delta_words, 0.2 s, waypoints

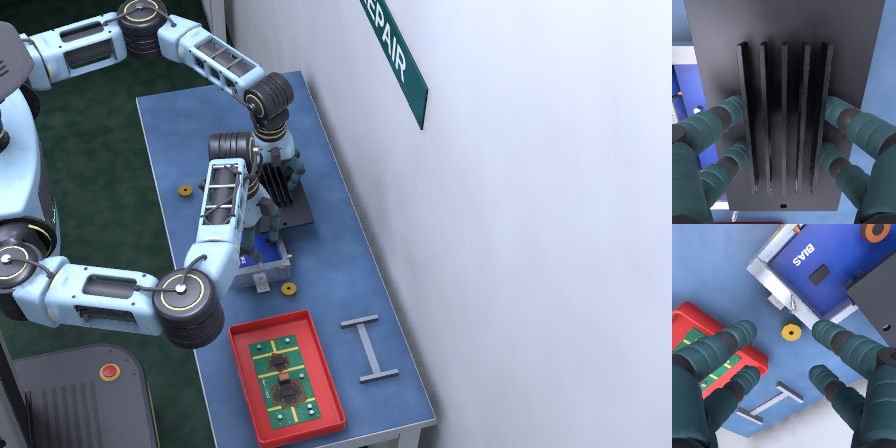R -96 1422 1144, 15 99 -6, 46 -2 89, 36, tips 19 -26 131, 19 26 131, -19 26 131, -19 -26 131. L -76 1449 1318, 1 100 1, 96 -1 27, 45, tips 19 31 130, 19 -31 131, -19 -30 131, -19 31 131. Base. Camera 2349, 2 77 64, 100 -3 0

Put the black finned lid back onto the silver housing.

R right 5 down 5 near 72 tipaway 3 cw 29 tipleft 5 close 1i500500500m500500500r500500500 L left 30 up 4 near 48 tipaway 0 close 15t500485496i500524493m500524493r500475493 B500500500
